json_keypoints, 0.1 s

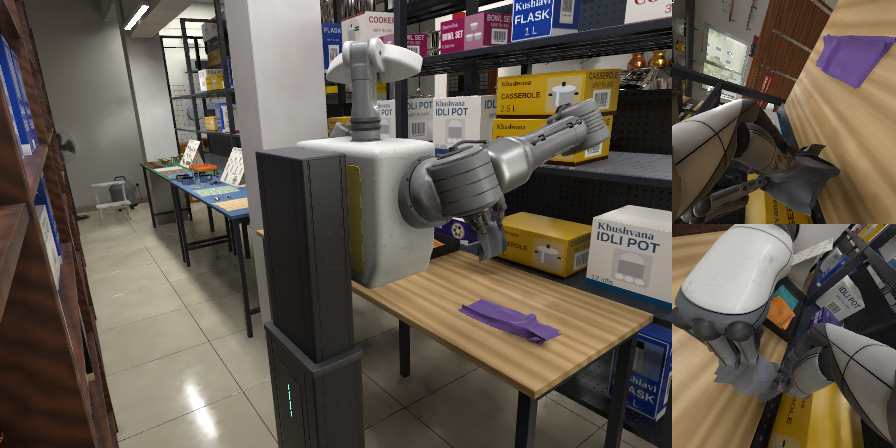R 678 137 179, 10 -12 -99, 7 99 -11, 0, tips 17 40 135, 18 55 136, 7 48 68, -11 47 60. L 604 133 164, 51 -9 -86, 0 99 -10, 0, tips 16 -38 135, 18 -55 135, 7 -49 68, -11 -47 60. Base. Camera -484 -735 597, 50 82 -28, 84 -54 -6
{"right": {"points": [666.4, 150.4, 297.7, 677.4, 126.6, 180.2, 678.8, 146.5, 178.0], "thumb": [16.8, 40.1, 134.6], "index": [18.1, 55.2, 135.6], "middle": [7.1, 48.3, 67.6], "ring": [-10.7, 47.1, 60.0]}, "left": {"points": [543.3, 144.1, 267.3, 604.1, 143.1, 163.3, 604.0, 123.2, 165.4], "thumb": [16.4, -38.1, 135.4], "index": [18.0, -54.8, 135.4], "middle": [7.1, -48.6, 68.0], "ring": [-10.7, -47.0, 60.2]}, "base": [0.0, 0.0, 0.000]}

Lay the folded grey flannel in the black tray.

{"right": {"points": [666.7, 150.3, 297.7, 677.5, 126.7, 180.1, 678.9, 146.5, 177.9], "thumb": [18.8, 62.3, 126.7], "index": [21.6, 33.2, 126.1], "middle": [7.1, 48.3, 67.5], "ring": [-10.7, 47.2, 60.0]}, "left": {"points": [543.3, 144.0, 267.3, 604.1, 143.0, 163.4, 604.0, 123.1, 165.4], "thumb": [19.3, -63.4, 126.5], "index": [22.5, -32.3, 125.6], "middle": [7.1, -48.7, 68.0], "ring": [-10.7, -46.3, 60.6]}, "base": [0.0, -0.1, 0.000]}
